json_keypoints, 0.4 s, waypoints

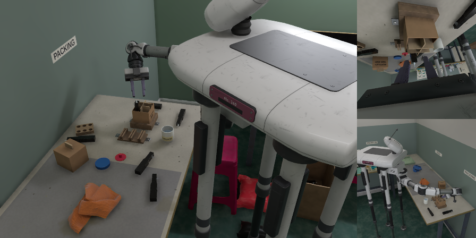R 740 18 145, -65 35 -67, -47 -88 -1, 35. Base. Camera -415 649 915, 66 -49 -57, -60 -80 -2
{"arm": {"points": [818.3, -25.0, 225.2, 753.0, 41.8, 144.9, 727.1, -6.5, 144.5]}, "base": [0.0, 0.0, 0.000]}

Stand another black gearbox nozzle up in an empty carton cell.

{"arm": {"points": [866.3, -11.8, 206.7, 792.2, 21.8, 113.9, 789.3, -36.1, 113.3]}, "base": [-0.1, -0.2, 0.000]}
